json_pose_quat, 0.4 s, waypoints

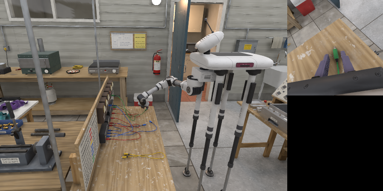R 618 -351 37, -27 -57 -78, -90 44 -1, 32. Base. Camera 806 1383 889, -9 -92 -37, -100 9 1
{"arm": {"position": [0.618, -0.351, 0.037], "rotation": [0.281, 0.496, -0.801, 0.183], "gripper": 0.032}, "base": [0.000, 0.000, 0.000]}

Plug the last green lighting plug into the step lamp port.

{"arm": {"position": [0.613, -0.361, 0.014], "rotation": [0.282, 0.494, -0.802, 0.182]}}
